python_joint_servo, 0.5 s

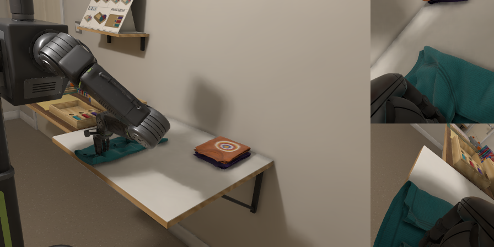R joints 38 47 -91 126 28 -44 15, 274 -35 813, 0 1 -100, 28 96 1, 0, tips 12 37 103, 18 42 105, 2 43 107, -11 38 103, -24 40 92. L joints 63 26 -102 102 27 -64 81, 455 15 817, -9 2 -100, -96 26 9, 0, tips 11 -35 105, 18 -42 106, 2 -42 107, -11 -38 102, -23 -40 92. Torso joints 781. Base. Camera -318 -1037 1385, 69 63 -35, 69 -72 7
right.servo_j([0.661, 0.816, -1.597, 2.203, 0.488, -0.774, 0.270])
right.gripper.move(0.000)
right.move_thumb(0.012, 0.037, 0.103)
right.move_index(0.018, 0.042, 0.105)
right.move_middle(0.002, 0.043, 0.107)
right.move_ring(-0.011, 0.038, 0.103)
right.move_little(-0.024, 0.040, 0.092)
left.servo_j([1.093, 0.453, -1.788, 1.780, 0.464, -1.116, 1.407])
left.gripper.move(0.000)
left.move_thumb(0.011, -0.035, 0.105)
left.move_index(0.018, -0.042, 0.106)
left.move_middle(0.002, -0.042, 0.107)
left.move_ring(-0.011, -0.038, 0.102)
left.move_little(-0.023, -0.040, 0.092)
torso.move(0.781)
base.move(0.000, 0.000, 0.000)

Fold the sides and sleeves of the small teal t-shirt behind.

right.servo_j([0.746, 0.629, -1.621, 2.137, 0.598, -1.147, 0.333])
right.move_thumb(0.019, 0.073, 0.078)
right.move_index(0.015, 0.018, 0.092)
right.move_middle(0.005, 0.028, 0.098)
right.move_ring(-0.011, 0.038, 0.102)
right.move_little(-0.023, 0.041, 0.092)
left.servo_j([1.071, 0.449, -1.797, 1.762, 0.415, -1.102, 1.424])
left.move_thumb(0.019, -0.078, 0.077)
left.move_index(0.015, -0.017, 0.091)
left.move_middle(0.005, -0.027, 0.098)
left.move_ring(-0.010, -0.038, 0.102)
